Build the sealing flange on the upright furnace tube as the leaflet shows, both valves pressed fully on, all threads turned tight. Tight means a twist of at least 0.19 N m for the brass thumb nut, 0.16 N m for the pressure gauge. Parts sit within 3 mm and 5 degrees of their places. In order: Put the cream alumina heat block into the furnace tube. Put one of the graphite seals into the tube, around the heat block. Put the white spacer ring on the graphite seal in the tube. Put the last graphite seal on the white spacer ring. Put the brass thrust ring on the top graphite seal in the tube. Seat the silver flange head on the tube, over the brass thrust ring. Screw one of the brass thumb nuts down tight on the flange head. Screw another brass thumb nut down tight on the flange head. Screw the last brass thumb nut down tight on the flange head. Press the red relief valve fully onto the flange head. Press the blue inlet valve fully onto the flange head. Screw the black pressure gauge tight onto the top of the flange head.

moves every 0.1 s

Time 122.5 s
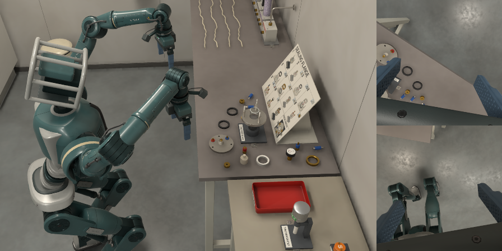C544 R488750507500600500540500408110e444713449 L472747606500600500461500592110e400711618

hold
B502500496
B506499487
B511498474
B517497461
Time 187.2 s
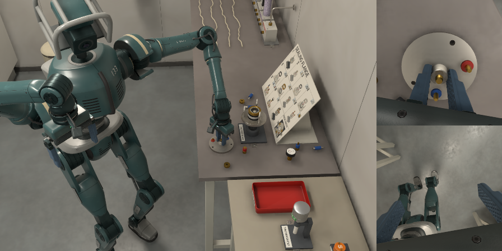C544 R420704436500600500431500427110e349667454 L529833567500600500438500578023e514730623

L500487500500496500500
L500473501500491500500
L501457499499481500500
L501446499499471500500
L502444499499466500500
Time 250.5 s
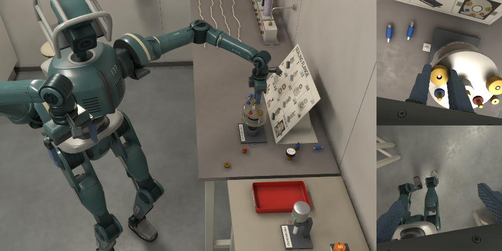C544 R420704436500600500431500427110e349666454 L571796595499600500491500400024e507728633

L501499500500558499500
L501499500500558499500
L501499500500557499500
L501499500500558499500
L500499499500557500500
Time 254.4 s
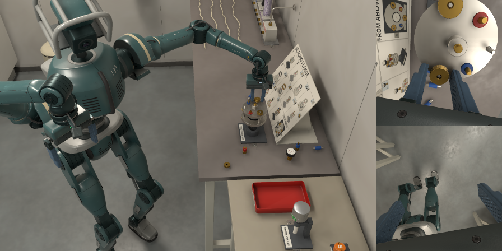C544 R420704436500600500431500427110e349667454 L571796595500600500400500498033e507728633

L500500500500442500500
L500500500500442500500
L500500500500442500500
L500500500500443500500
L500500500500443500500
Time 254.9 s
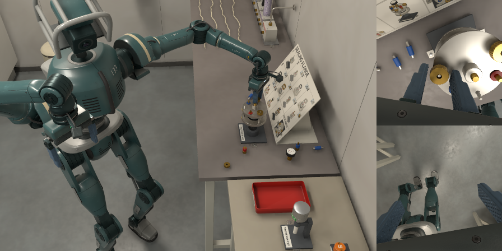C544 R420704436500600500431500427110e349667454 L571796595500600500451500413033e507729633

Re500500501 L500500500499442500500e500496500
L500500500499442500500
L500499500500443500500
L500500500500443501500
L500500500500442500500
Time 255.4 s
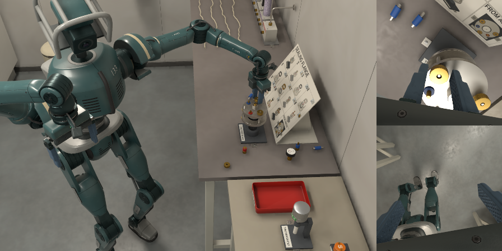C544 R420704436500600500431500427110e349667454 L571795595500600500551500414033e507728633

L500500500500442500500
L500500500500443500500
L500500500500443500500
L500500500500443500500
L500500500500443500500
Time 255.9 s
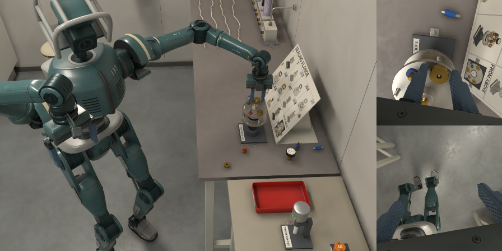C544 R420704436500600500431500427110e349667454 L571795595500600500600500501033e507728633

L500500500499442500500
L500500500499443500500
L500500500500455500500
L500500500500477500500
hold
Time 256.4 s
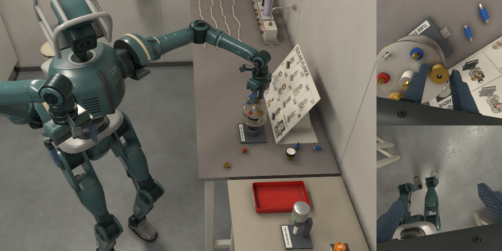C544 R420704436500600500431500427110e349667454 L571795595500600500574500567033e507728633

hold
L500500500500500500467
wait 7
L500501500
hold
hold
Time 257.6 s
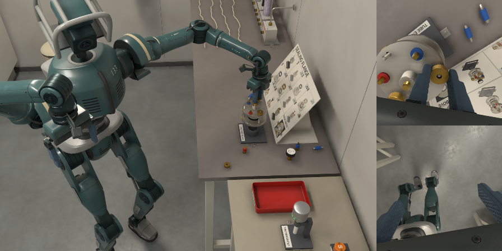C544 R420704436500600500431500427110e349667454 L571795595500600500574500567025e507728633

L500501500500523500500
L500501500500546500500
L500501500501557500500
L500501500501558500500
L500501500500558500500
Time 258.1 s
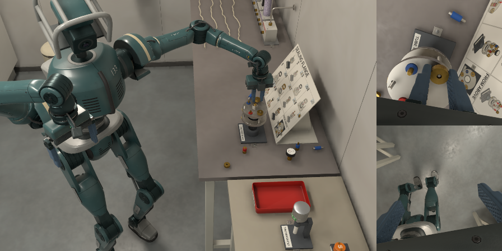C544 R420704436500600500431500427110e349667454 L571795595500600500600500500025e507728633

L500501500500557500500
L500501500500558500500
L500501500500558500500
L500501500500557499500e501496501
L501501500500557499500
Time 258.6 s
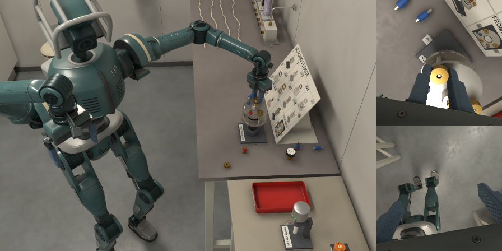C544 R420704436500600500431500427110e349666454 L571796595500600500551500414025e507728633

L501501500500558500500
L501501500500557500500
L500501500500558499500
L500501500500558499500
L500501500500557500500
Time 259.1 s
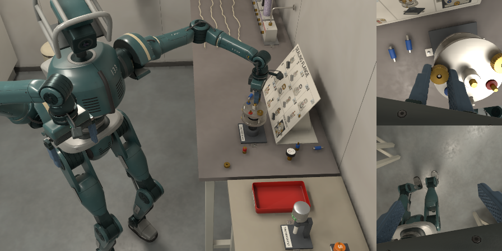C544 R420704436500600500431500427110e349666454 L571796595500600500460500408025e507728633

L501501500500558500500
L501501500501557500500
L500500500501557500500
L500500500500557500500
L500500500500558499500
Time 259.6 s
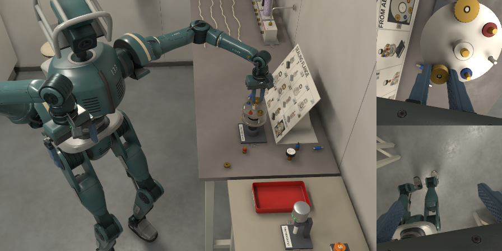C544 R420704436500600500431500427110e349666454 L571796595500600500401500487025e507728633

L500500500500558499500
L500500500500557500500
L500500500500558500500
L500500500500558500500
L500500500500558500500
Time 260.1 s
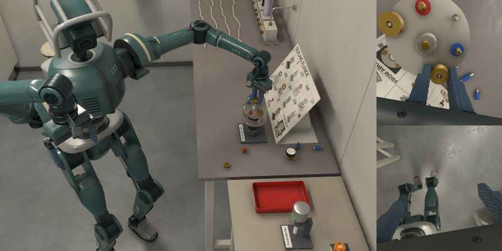C544 R420704436500600500431500427110e349666454 L571796595500600500447500585025e507728633

L500500500500558500500
L500500500500558500500
L500500500500554499500
L500500500500534499500
L500500500500513500500
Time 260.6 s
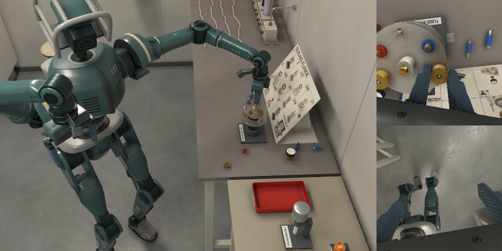C544 R420704436500600500431500427110e349666454 L571796595500600500535500594025e507729633

hold
hold
L500500500500500500510
L500500500500500500508
hold
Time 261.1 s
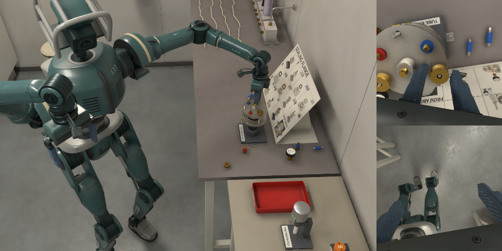C544 R420704436500600500431500427110e349666454 L571796595500600500537500593034e507729633

hold
L500500500500496500500
L500500500500477500500
L500500500500456500500
L500500500500445500500
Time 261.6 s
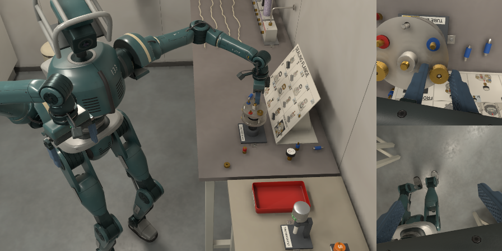C544 R420704436500600500431500427110e349666454 L571796595500600500507500600033e507729633

L500500500500442500500
L500500500499442500500
L500500500499443500500
L500500500500443500500
L500500500500443500500
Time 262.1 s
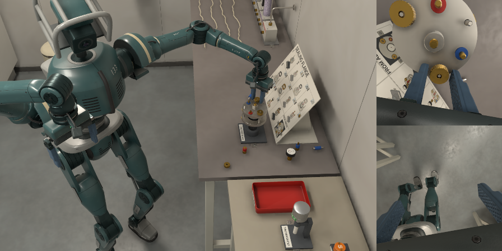C544 R420704436500600500431500427110e349666454 L571796595500600500418500557033e507729633

L500500500500442500500
L500500500499443500500
L500500500499442500500
L500500500500442500500
L500500500500442500500
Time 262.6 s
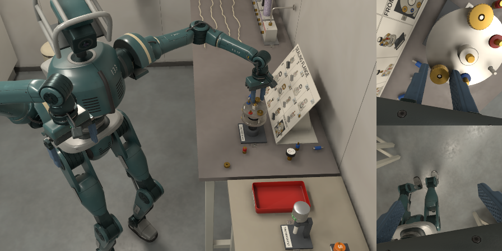C544 R420704436500600500431500427110e349666454 L571796595500600500410500457033e507729633

L500500500500442500500
L500500500500443500500
L500500500500443500500
L500500500500443500500
L500500500500443500500
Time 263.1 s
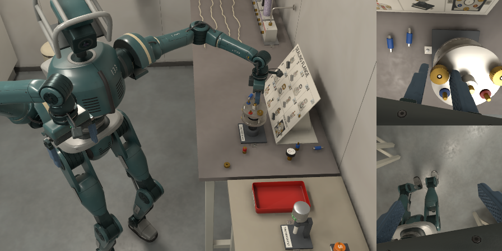C544 R420704436500600500431500427110e349666454 L571796595500600500492500400033e507729633

L500500500499443500500
L500500500499442500500
L500500500500442500500
L500500499500442500500e501498500
L500500499500442500500
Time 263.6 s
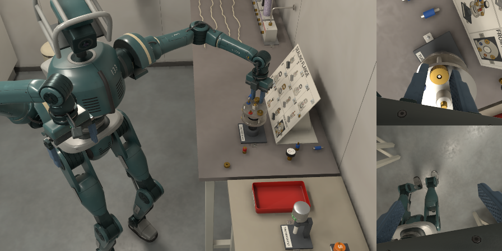C544 R420704436500600500431500427110e349666454 L571796595500600500575500434033e507729633

L500500500500442500500
L500500501500442501500
L500500500500442500500
L500500500500442500500
L500500500499447500500
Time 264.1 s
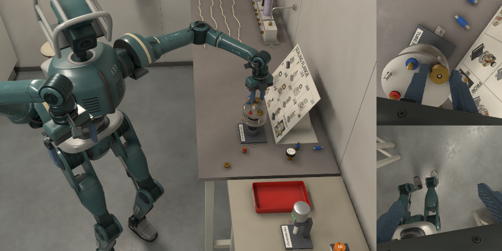C544 R420704436500600500431500427110e349666454 L571796595500600500591500541033e507729633

L500500500499465500500
L500500500500487500500
hold
L500500500500500500467
hold
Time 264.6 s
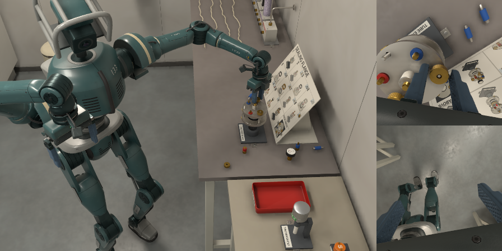C544 R420704436500600500431500427110e349666454 L571796595500600500574500567027e507729633

hold
hold
hold
hold
L500500500500524500500
L500500500500547500500
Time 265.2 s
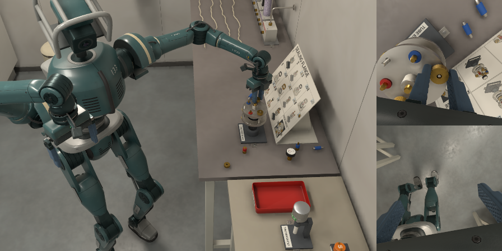C544 R420704436500600500431500427110e349666454 L571796595500600500587500549025e507729633

L500500500500557500500
L500500500501556500500
L500500500501558500500
L500500500500558500500
L500500500500558500500
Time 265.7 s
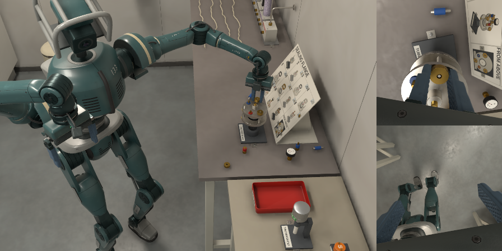C544 R420704436500600500431500427110e349666454 L571796595500600500587500451025e507730633

L501500500500558500500
L501500500500558500500e500496501
L501500500500557499500
L501500500500558499500
L501500500500558499500
